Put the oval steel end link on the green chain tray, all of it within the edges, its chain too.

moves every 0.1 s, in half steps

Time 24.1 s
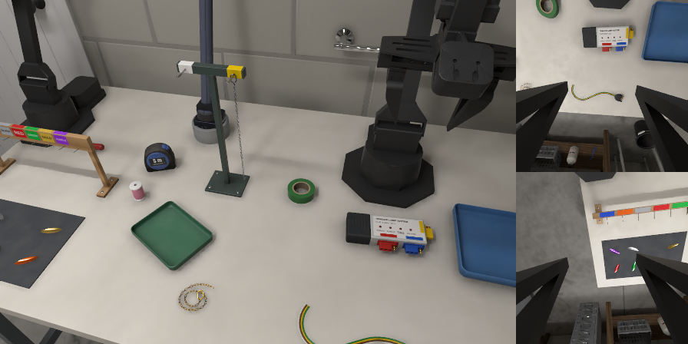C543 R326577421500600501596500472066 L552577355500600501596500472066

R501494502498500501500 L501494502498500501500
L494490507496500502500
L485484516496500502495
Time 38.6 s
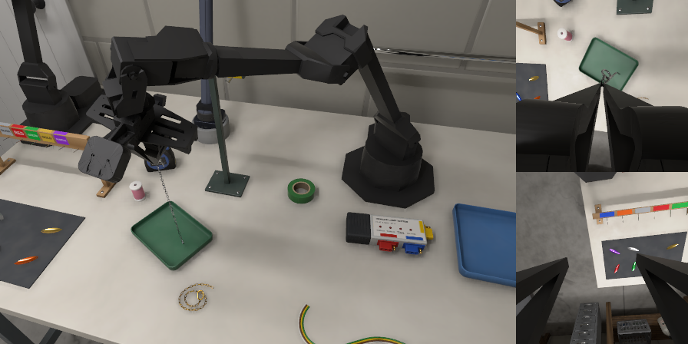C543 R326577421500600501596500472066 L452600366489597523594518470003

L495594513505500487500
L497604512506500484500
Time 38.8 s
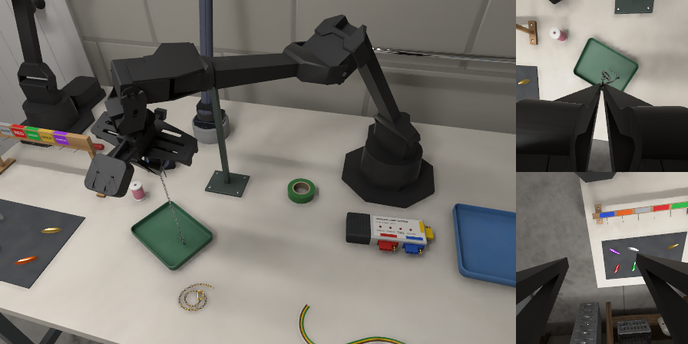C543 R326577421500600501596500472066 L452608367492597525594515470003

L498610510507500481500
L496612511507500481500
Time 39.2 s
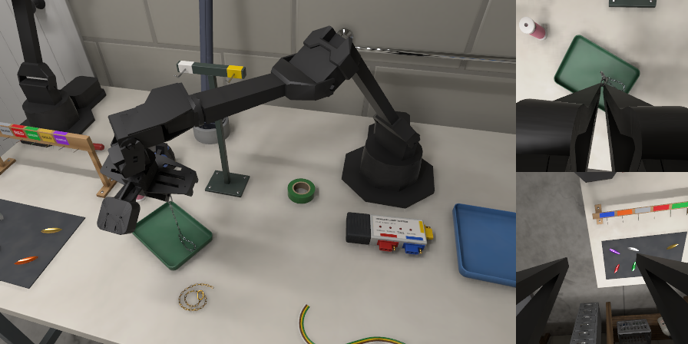C543 R326577421500600501596500472066 L451626368503596529595506471003

L477616531507500486500
L466604537505500491500
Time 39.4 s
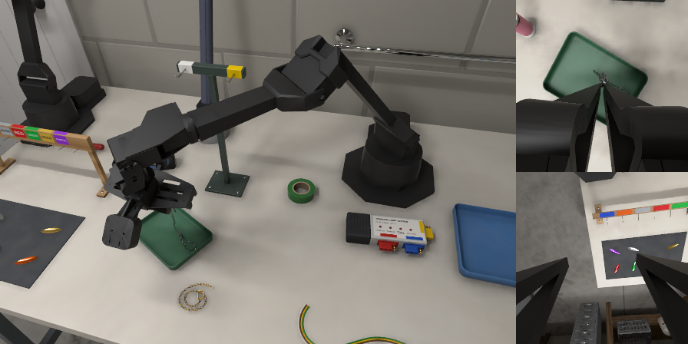C543 R326577421500600501596500472066 L450635370507595530596502471003

L459586541504500494500
L454568543503500497500
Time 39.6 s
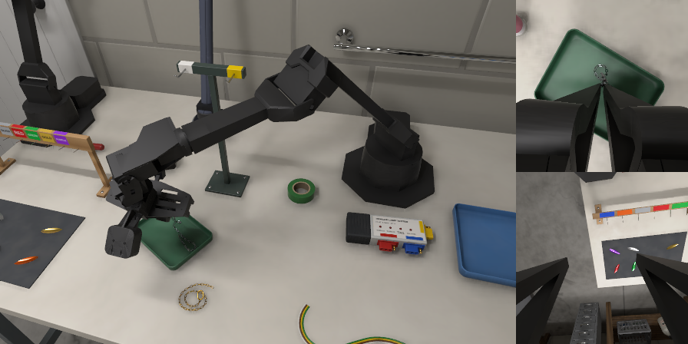C543 R326577421500600501596500472066 L448642372509594531596501471003

L451550538
L452536529500500500500
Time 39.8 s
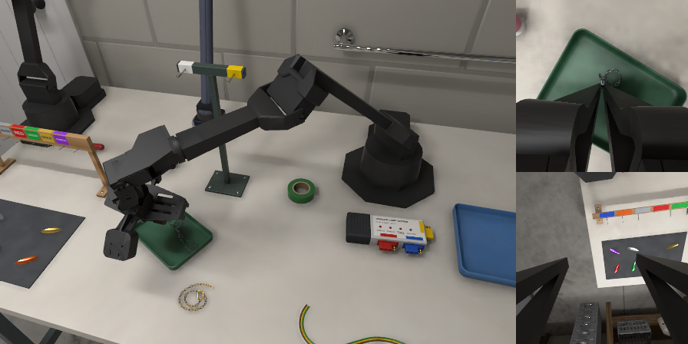C543 R326577421500600501596500472066 L445647376511594532596499471003

L454524515
L459514501
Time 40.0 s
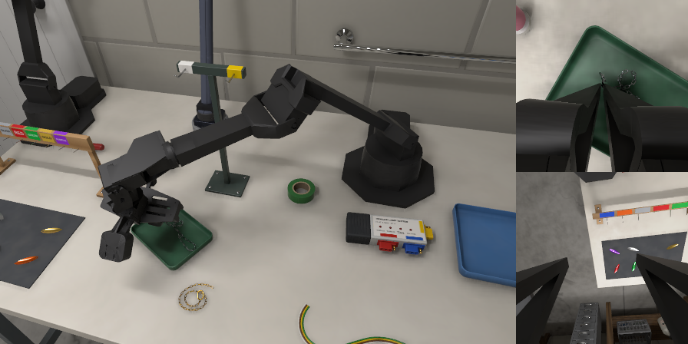C543 R326577421500600501596500472066 L441651377511594532596498471003

L467506495
L474500496
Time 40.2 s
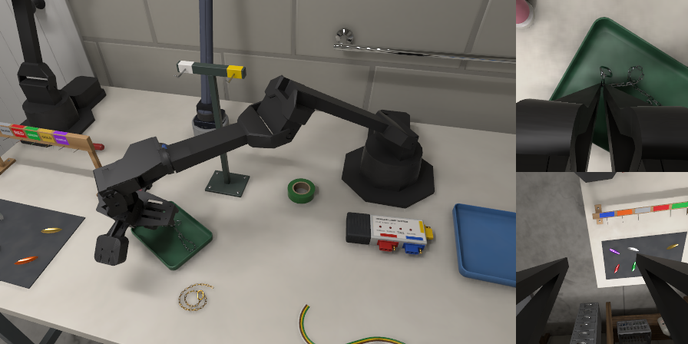C543 R326577421500600501596500472066 L439652376511594532596498471003

hold
L487490501
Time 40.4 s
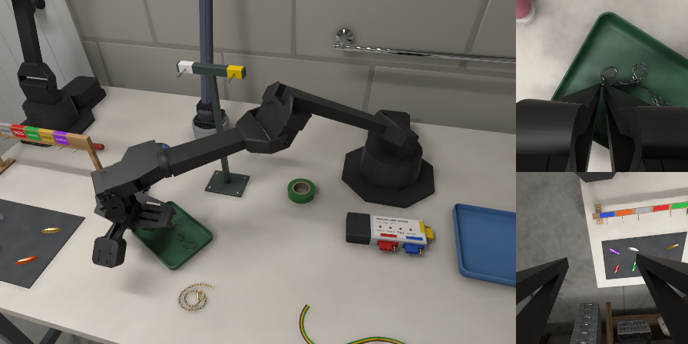C543 R326577421500600501596500472066 L438653376511594532596498471003

L492488502
hold
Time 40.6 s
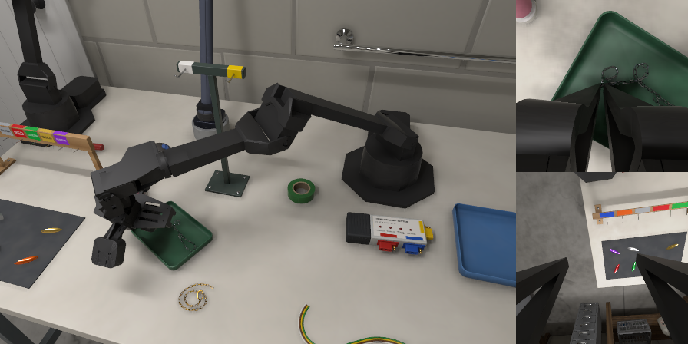C543 R326577421500600501596500472066 L438653376511594532596498471003

hold
hold
L493472499498500505500
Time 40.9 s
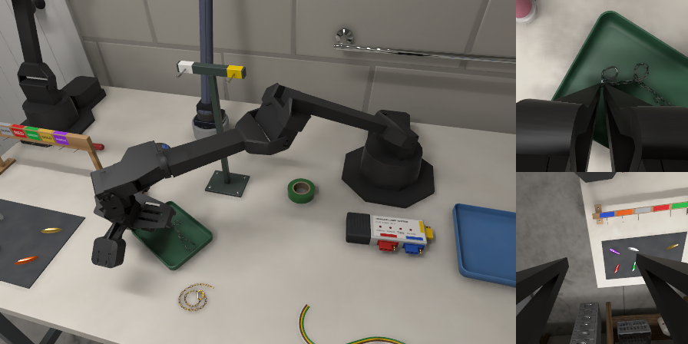C543 R326577421500600501596500472066 L438653376511594532596498471003

hold
hold
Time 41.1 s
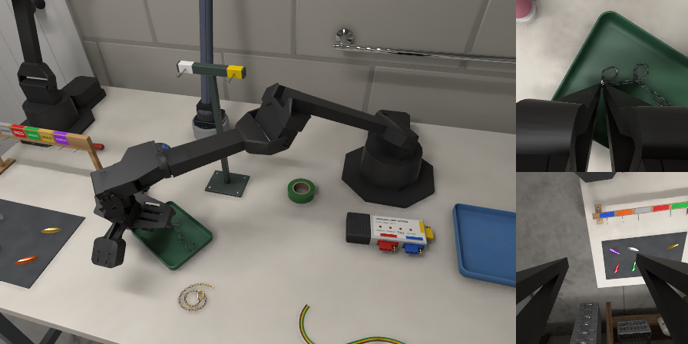C543 R326577421500600501596500472066 L438653376511594532596498471003

hold
L493472499499500507516
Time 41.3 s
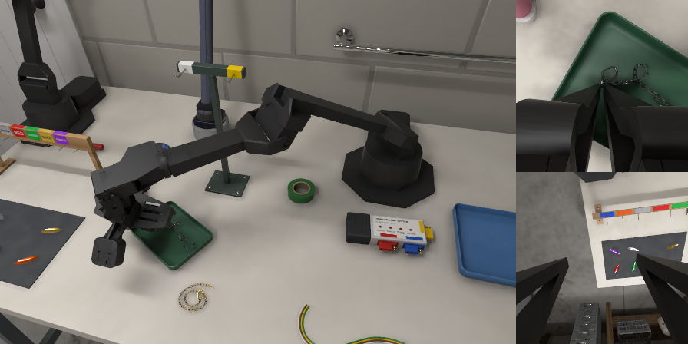C543 R326577421500600501596500472066 L438653376512594532596498471003

hold
hold
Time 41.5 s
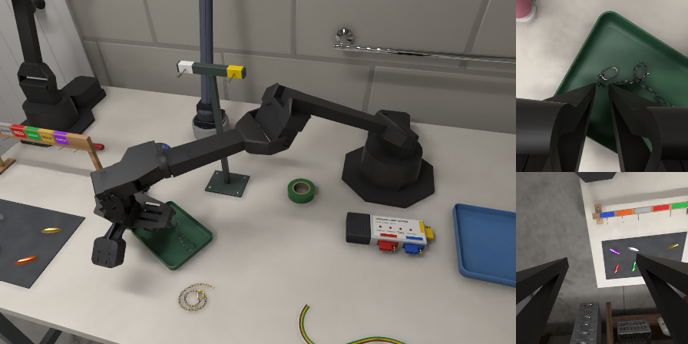C543 R326577421500600501596500472066 L438653376511594532596498471017

hold
hold
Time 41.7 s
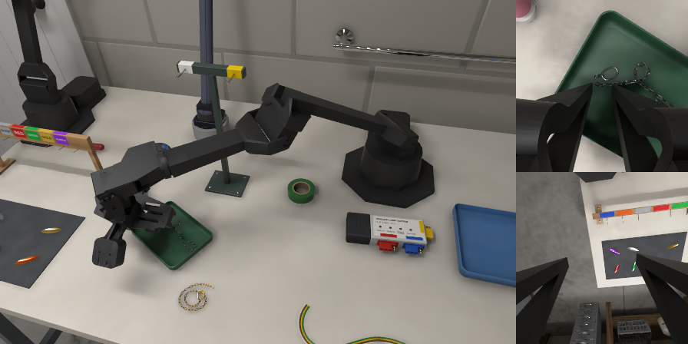C543 R326577421500600501596500472066 L438653376511594532596498471019

L493454499
L493436499
